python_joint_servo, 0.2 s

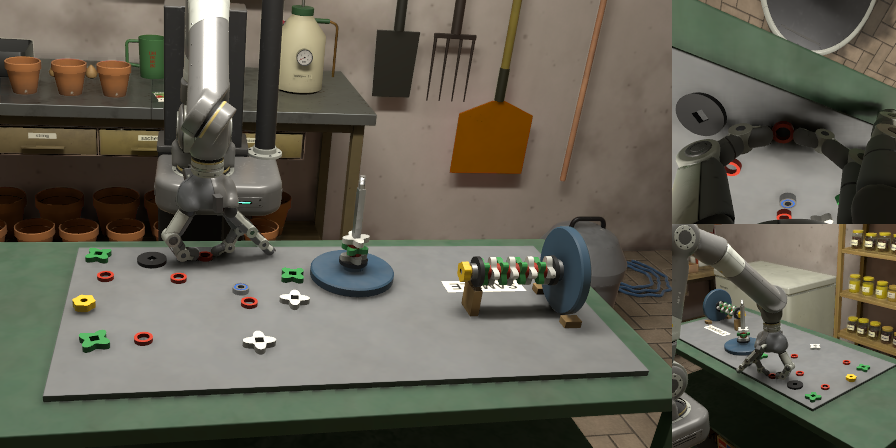R joints -1 7 -1 125 -15 56 -125, 465 1 15, 0 0 -100, -34 94 0, 24, tips 0 -26 157, 30 121 161, 0 22 159, -30 122 160. Torso joints 621. Base. Camera 1807 -28 713, -89 19 -41, 16 98 9
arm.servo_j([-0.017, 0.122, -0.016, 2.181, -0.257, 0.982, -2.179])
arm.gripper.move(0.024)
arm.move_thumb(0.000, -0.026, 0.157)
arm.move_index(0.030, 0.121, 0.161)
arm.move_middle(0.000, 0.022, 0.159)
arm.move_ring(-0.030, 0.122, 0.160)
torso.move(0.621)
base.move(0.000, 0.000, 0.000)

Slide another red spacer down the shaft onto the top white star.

arm.servo_j([-0.017, 0.114, -0.016, 2.176, -0.261, 0.997, -2.183])
arm.gripper.move(0.008)
arm.move_thumb(0.000, -0.023, 0.156)
arm.move_index(0.030, 0.112, 0.168)
arm.move_middle(0.000, 0.017, 0.157)
arm.move_ring(-0.030, 0.115, 0.165)
